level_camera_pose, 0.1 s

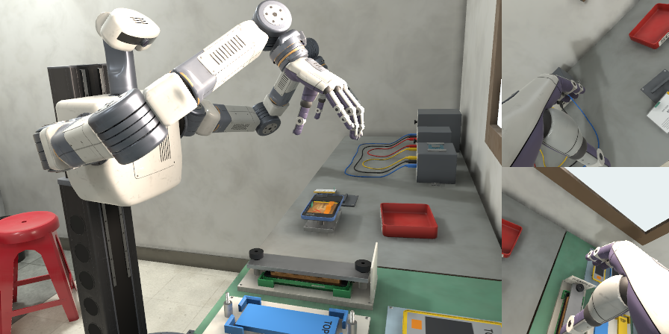R 135 148 812, 0 100 0, 88 0 -48, 96, tips 15 -12 123, 21 106 124, 4 106 125, -13 107 122, -28 104 102. L 247 199 1319, 0 100 0, -88 0 48, 96, tips 15 12 123, 21 -106 124, 4 -106 125, -13 -107 122, -28 -104 102. Base. Camera 1235, -1 25 97, 100 5 0
R534537453500600500588500452096t500500500i500500500m500500500r500500500l500500500 L562550580500600500412500548096t500500500i500500500m500500500r500500500l500500500 B500500500

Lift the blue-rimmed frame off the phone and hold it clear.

B493548468
